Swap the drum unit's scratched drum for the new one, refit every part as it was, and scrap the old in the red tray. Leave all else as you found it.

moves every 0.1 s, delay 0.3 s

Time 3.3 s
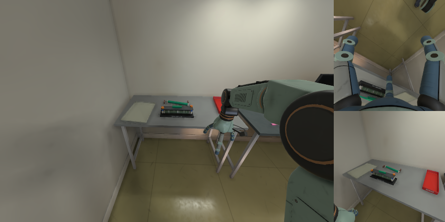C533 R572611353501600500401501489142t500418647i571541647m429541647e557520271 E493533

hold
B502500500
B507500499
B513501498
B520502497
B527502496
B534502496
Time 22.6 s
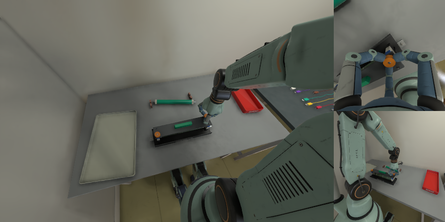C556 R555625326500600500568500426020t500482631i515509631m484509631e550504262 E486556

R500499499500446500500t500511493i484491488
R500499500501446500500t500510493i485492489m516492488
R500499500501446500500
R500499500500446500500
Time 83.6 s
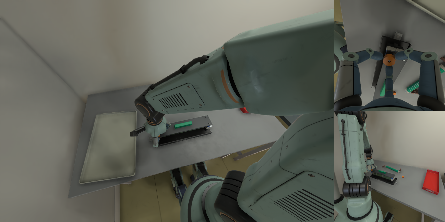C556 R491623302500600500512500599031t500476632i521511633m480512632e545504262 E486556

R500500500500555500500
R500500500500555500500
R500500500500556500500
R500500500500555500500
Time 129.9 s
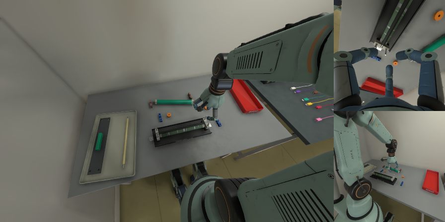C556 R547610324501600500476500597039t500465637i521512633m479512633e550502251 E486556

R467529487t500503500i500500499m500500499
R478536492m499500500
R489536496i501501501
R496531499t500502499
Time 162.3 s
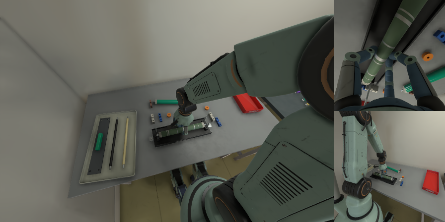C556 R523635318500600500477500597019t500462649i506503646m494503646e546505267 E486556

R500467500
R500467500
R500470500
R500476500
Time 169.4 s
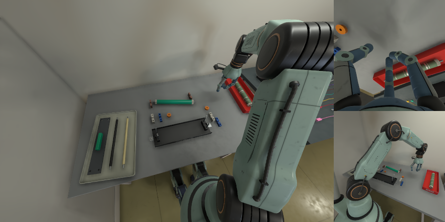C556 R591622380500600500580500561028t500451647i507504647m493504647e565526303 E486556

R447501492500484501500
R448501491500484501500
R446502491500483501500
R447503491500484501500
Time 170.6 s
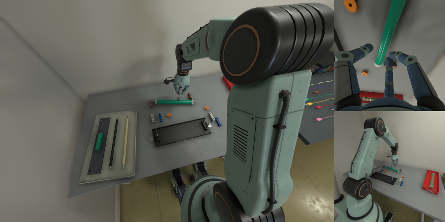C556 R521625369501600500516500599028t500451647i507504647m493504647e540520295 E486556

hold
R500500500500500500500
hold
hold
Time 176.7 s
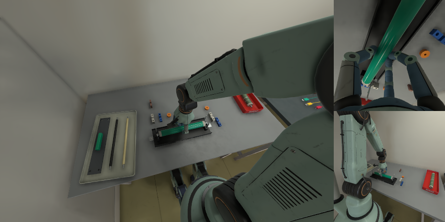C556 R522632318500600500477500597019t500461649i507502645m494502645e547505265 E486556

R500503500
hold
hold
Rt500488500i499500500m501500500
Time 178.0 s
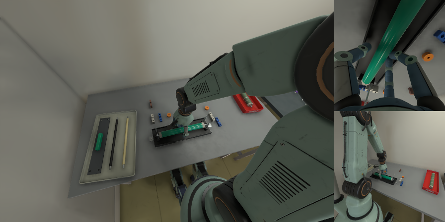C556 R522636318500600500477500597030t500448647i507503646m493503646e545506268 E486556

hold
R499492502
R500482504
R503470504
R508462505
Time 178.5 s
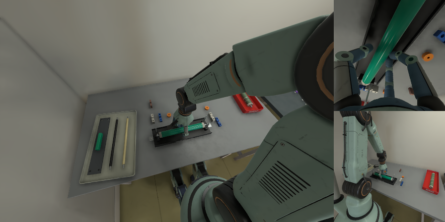C556 R522635318500600500477500597029t500451647i508504646m492504646e545506268 E486556

R520462511
R532466517
R541475522
R544485525
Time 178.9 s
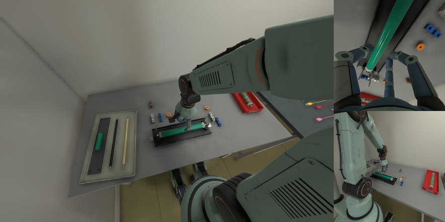C556 R525622321500600500477500597028t500451647i508504646m492504646e549503260 E486556

R546494526
R548501527501500499500
R546511526
R543520524
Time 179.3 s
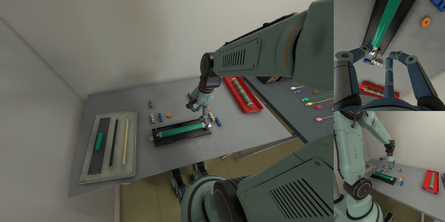C556 R543612330499600500477500597029t500451647i508504646m492504646e550502256 E486556

R536531520
R528539515
R517537509
R507529504
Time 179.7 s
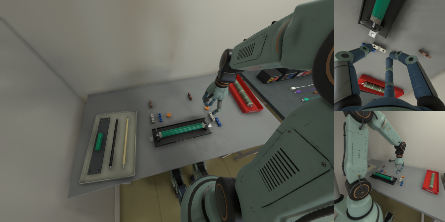C556 R562618341499600500477500597029t500451647i508504646m492504646e551505268 E486556

R502517501
hold
hold
hold
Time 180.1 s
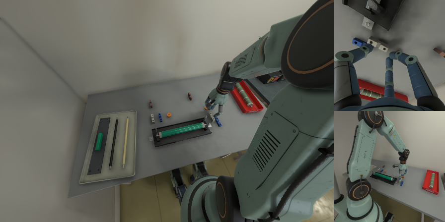C556 R569632344500600500477500597029t500451647i508504646m492504646e554510280 E486556

Rt500483500i498499499m502499499
hold
Rt500484499
Rt500490499
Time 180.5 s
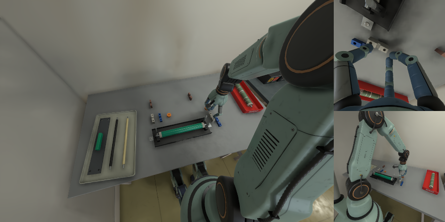C556 R569632344500600500477500597029t500450647i508504646m492504646e554510281 E486556

R500501500t500494500
hold
hold
hold
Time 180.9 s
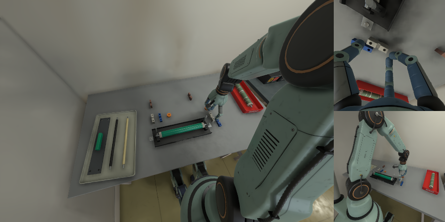C556 R569632344500600500477500597041t500431646i507503646m493504646e554510281 E486556

hold
R500510500t500497500
R500519499
R500518498t500497500
R501511497
R501505497
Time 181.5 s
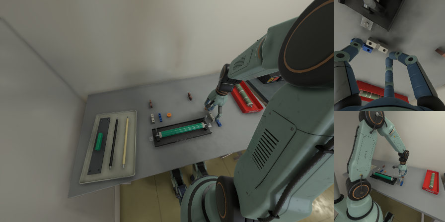C556 R569634344500600500477500597043t500428647i507503646m493504646e554511283 E486556

hold
hold
Rt500508501
Rt500510502
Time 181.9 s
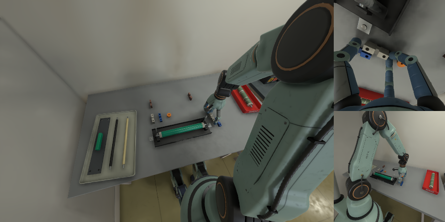C556 R569639343500600500477500597045t500425647i507503646m493504646e554513285 E486556

Rt500510502
Rt500508501
Rt500508500
Rt500508500i497499499m502499499
Rt500510500i496497498m504497498
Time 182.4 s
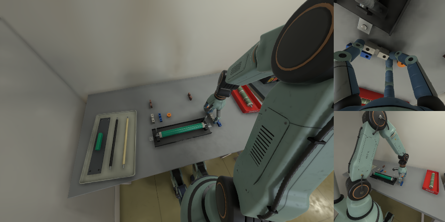C556 R569639343500600500477500597039t500433648i507504646m493504646e554512285 E486556

Rt500512501i496496498m504495499
Rt500513501i496494498m503494499
Rt500514500i496493497m503492497
Rt500514500i496491496m504491496
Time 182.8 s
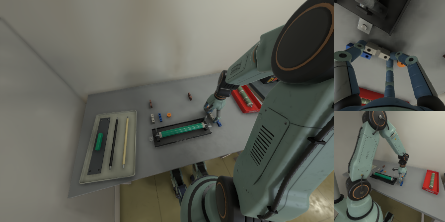C556 R569639343500600500477500597038t500437648i507505646m493506646e555512285 E486556

hold
R500500500
R500495500
R499487499
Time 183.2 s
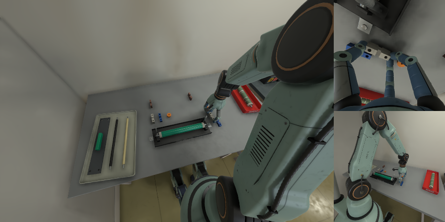C556 R569639343500600500477500597037t500439648i507506647m493506647e554512285 E486556

R496475496
R492465491
R485459485
R480459480
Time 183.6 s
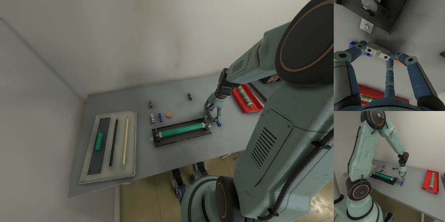C556 R569635342500600500477500597037t500438648i507505647m493506647e554511283 E486556

R477464477
R477473476
R482489481
R489501488
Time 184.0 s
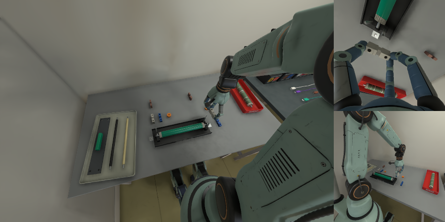C556 R562618336500600501477499597037t500438648i507505647m493506647e551505267 E486556

R495504495
R498502499
hold
hold
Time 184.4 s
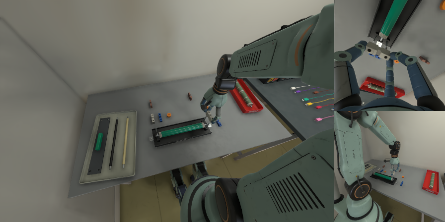C556 R555614329500600500477500597037t500438648i507505647m493506647e549502256 E486556

R501501500
R501503500
R501506500
R501509500
R500510500
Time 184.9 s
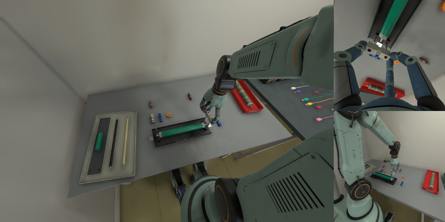C556 R555615328500600500477500597037t500438648i507505647m493506647e549502256 E486556

R500510500
R500512500
R500515500
R500519500
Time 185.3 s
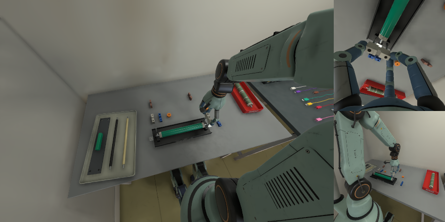C556 R555618328500600500477500597037t500438648i507505647m493506647e550503259 E486556

R500521500
R500520500
R500517500
R500510500
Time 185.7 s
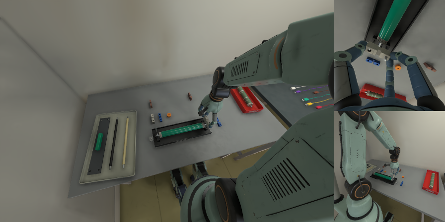C556 R555626328500600500477500597037t500438648i507505647m493505647e550504263 E486556

hold
hold
Rt500492499i499498499m501498499
Rt500489498
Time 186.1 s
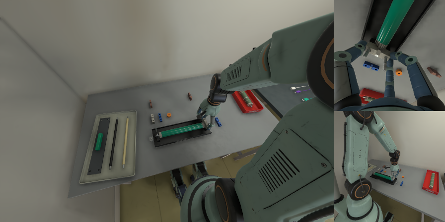C556 R555631328500600500477500597037t500438648i507505646m494505647e550505268 E486556

Rt500489498
Rt500492498
Rt500497500m501499499
hold
hold
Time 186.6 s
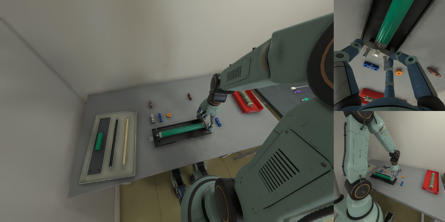C556 R555631329500600500477500597043t500429646i507504646m493505647e550505268 E486556

Rt500499501
hold
Rt500498500
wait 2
R500492501
R499484503
R495477504
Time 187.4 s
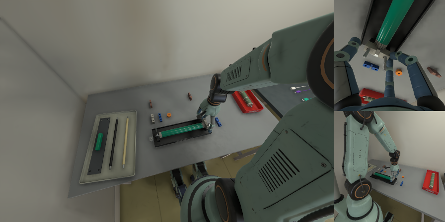C556 R555631328500600500477500597046t500423646i507505646m493505646e550505268 E486556

R488474503t500501500
R472477505
R458484507
R450492508
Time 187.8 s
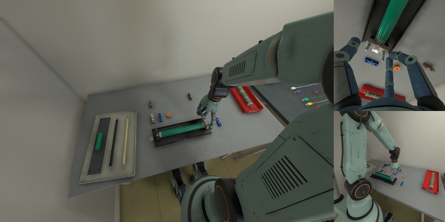C556 R553624330500600500477500597046t500423646i507504646m493504646e550504265 E486556

R447498508499501501500
R446501509
R447504509
R446507509
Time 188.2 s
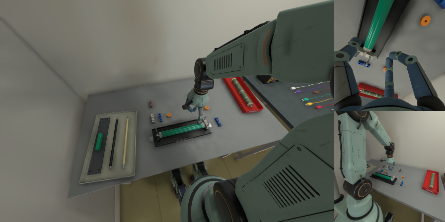C556 R535618333501600500478500597045t500424646i507504646m493504646e549504263 E486556

R446509509
R446511509
R447512509
R448516508
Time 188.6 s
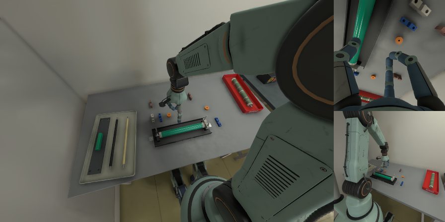C556 R511620337501600500478501598045t500424646i507504646m493504646e544507271 E486556

R452520508
R465521506
R478520504
R491512502
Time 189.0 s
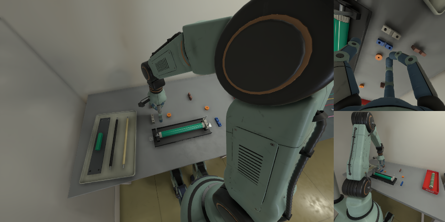C556 R489626341501600500478501598045t500424646i507504646m493504646e533513282 E486556

R497504500
hold
hold
R501507501
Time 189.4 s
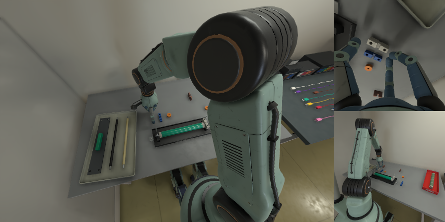C556 R481632343500600500478500598045t500424646i507504646m493504646e526519288 E486556

R501513501
R500515501
R500513500
R501510498
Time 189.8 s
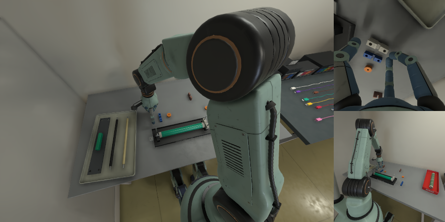C556 R481634343500600500478500598045t500424646i507504646m493504646e526519288 E486556

R501506496
hold
hold
hold
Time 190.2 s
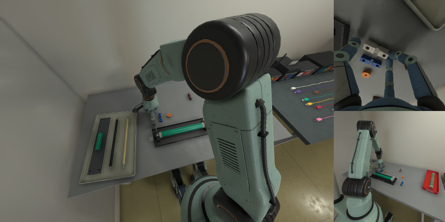C556 R481639342500600500478500598045t500424646i507504646m493504646e524521290 E486556

Rt500509501m502499499
Rt500511502
Rt500511502
Rt500509501
Rt500510501
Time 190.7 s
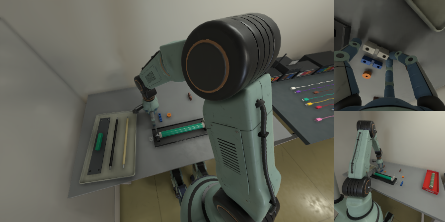C556 R481640342500600500478500598042t500429647i507504646m493504646e524521290 E486556

Rt500512501i498499499
Rt500513501i496497498m503496498
Rt500514501i495494497m505494497
Ri495492496m504492496
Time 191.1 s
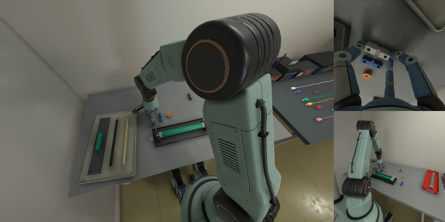C556 R481640342500600500478500598038t500436648i507505646m493505646e524521290 E486556

Rt500513500i496491496m504491496
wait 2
R500495499
R500488499
R501478496
R503470492
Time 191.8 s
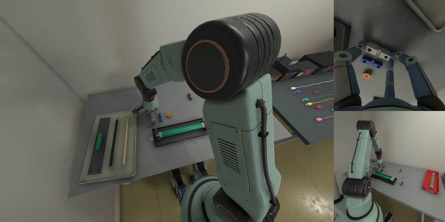C556 R481639342500600500478500598037t500439648i507506647m493506646e524521290 E486556

R505463484
R508462476
R510465467
R511471463499499499500
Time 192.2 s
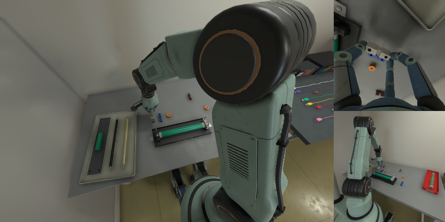C556 R482629339499600500478500598037t500439648i507506647m493506646e527517285 E486556

R512479461
R512488463
R509499471
R505507483
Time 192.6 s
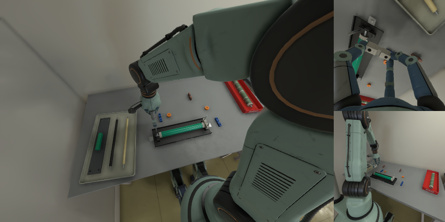C556 R486614325500600500477500597037t500439648i507506647m493506646e537508272 E486556

R501506493
hold
hold
hold
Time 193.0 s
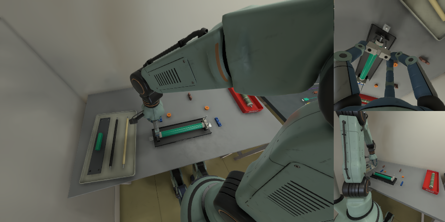C556 R489614314500600500477500597037t500439648i507506647m493506646e543505264 E486556

R501502499
R501504498500501500500
R500506499
R500508500
R500510500500501500500
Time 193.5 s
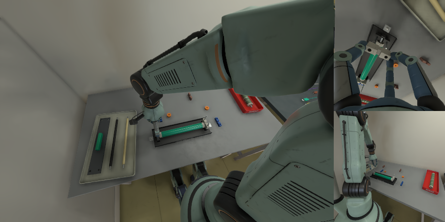C556 R489615313500600499477501597037t500439648i507506647m493506646e543505264 E486556

R500511500
R500512500
R500515500
R500519500
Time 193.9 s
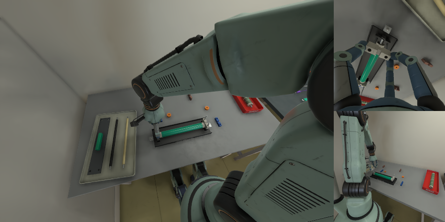C556 R489618313500600500479500598037t500439648i507506647m493506646e542505266 E486556

R500521500
R500520500
R500517500
R500509500
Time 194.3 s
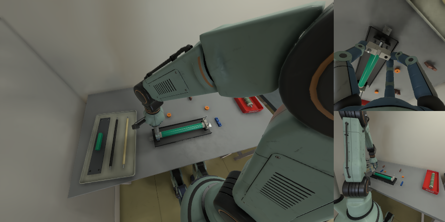C556 R489625313500600500479500598037t500439648i507506647m493506646e539507269 E486556

R500503500
hold
hold
Rt500491499i503502500m497502500
